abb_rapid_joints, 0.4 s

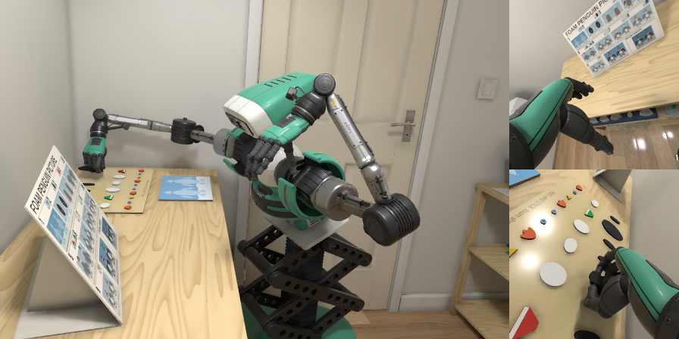R joints 120 62 -90 40 125 -95 -86, 598 -513 29, -1 0 -100, 39 92 0, 9, tips 18 31 106, 18 64 107, 7 44 67, -10 42 59, -21 41 54. L joints 158 90 -66 125 110 -115 40, 339 330 273, 1 0 -100, -100 1 -1, 96, tips 15 12 123, 21 -106 124, 4 -106 125, -13 -107 122, -28 -104 102. Torso joints 67. Base. Camera 824 1127 561, -46 -84 -29, -88 46 7
T_ROB_R: MoveAbsJ [119.9,62.0,-90.2,40.0,124.6,-95.2,-85.5], vmax, fine, tool0;
T_ROB_R: g_MoveTo 8.5;
T_ROB_R: Set_thumb [17.8,30.6,105.6];
T_ROB_R: Set_index [17.6,64.4,107.2];
T_ROB_R: Set_middle [6.6,43.8,66.5];
T_ROB_R: Set_ring [-10.0,41.7,59.1];
T_ROB_R: Set_little [-21.3,40.9,53.5];
T_ROB_L: MoveAbsJ [158.3,89.7,-65.7,125.3,110.0,-115.3,39.9], vmax, fine, tool0;
T_ROB_L: g_MoveTo 96.0;
T_ROB_L: Set_thumb [15.1,12.0,123.1];
T_ROB_L: Set_index [21.1,-105.7,124.2];
T_ROB_L: Set_middle [4.0,-106.2,125.3];
T_ROB_L: Set_ring [-12.5,-106.9,121.5];
T_ROB_L: Set_little [-28.1,-104.4,102.2];
Set_torso [66.5];
Set_base [0.0,0.0,0.0];

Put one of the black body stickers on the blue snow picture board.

T_ROB_R: MoveAbsJ [120.4,61.7,-90.1,39.5,124.4,-95.7,-85.4], vmax, fine, tool0;
T_ROB_R: g_MoveTo 7.9;
T_ROB_R: Set_thumb [17.5,30.6,106.5];
T_ROB_R: Set_index [17.7,63.2,106.8];
T_ROB_R: Set_middle [6.6,43.9,70.8];
T_ROB_R: Set_ring [-9.9,40.7,63.1];
T_ROB_R: Set_little [-21.0,39.6,56.5];
